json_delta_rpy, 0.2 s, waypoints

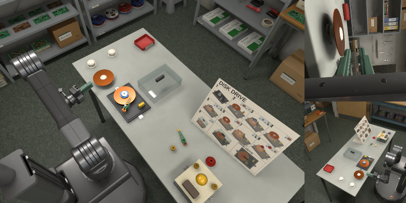R 265 425 72, 99 16 0, 0 0 100, 16. Base. Camera 81 -389 1100, 33 41 -85, 79 -62 1

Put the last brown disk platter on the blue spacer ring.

{"arm": {"position": {"x": 7.0, "y": 15.5, "z": -35.5}, "rotation": {"roll": -0.1, "pitch": 0.0, "yaw": 0.5}}, "base": {"forward": -0.1, "left": 0.1, "turn_left": 0.0}}
